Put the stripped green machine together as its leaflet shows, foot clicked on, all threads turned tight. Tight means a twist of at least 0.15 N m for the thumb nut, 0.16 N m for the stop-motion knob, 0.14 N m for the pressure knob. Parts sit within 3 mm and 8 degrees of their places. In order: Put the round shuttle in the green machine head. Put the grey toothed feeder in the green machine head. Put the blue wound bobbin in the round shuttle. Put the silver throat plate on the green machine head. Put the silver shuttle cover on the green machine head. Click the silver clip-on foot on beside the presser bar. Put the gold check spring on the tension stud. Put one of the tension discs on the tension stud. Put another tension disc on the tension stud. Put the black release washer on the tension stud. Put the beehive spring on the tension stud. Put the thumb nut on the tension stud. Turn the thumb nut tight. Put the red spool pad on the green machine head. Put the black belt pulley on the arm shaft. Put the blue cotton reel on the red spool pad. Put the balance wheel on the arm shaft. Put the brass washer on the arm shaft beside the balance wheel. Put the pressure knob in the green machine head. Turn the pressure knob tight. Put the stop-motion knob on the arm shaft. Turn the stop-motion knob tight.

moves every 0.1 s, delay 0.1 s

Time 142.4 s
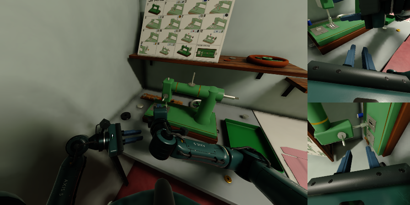C536 R506580344498528596504596472036e576591290 L486596321589527537532521408018e428620236 E504536

R517471499491485498500
R520470501491484497500
R518470502492484497500
R514469501492485498500
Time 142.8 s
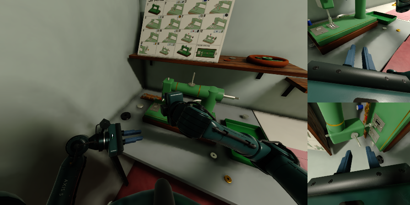C536 R513567344478541589515591462036e589583291 L486596321589527537532521408018e428620236 E504536

R507470499492486500500
R501472497493487500500
R497478496495489500500
R495482496496491500500
